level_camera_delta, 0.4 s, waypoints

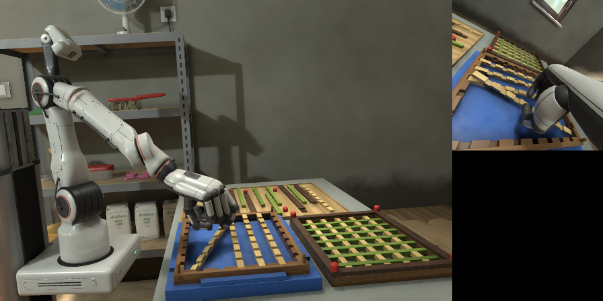R -45 345 925, 21 98 1, 94 -20 -28, 7, tips 25 46 155, 25 88 157, 9 62 105, -14 57 94, -31 55 84. Base. Camera 1171, -1 14 99, 100 6 0

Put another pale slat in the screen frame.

R502518498501501499499t500500500i500500500m500501500r500500500l501500500 B500500500
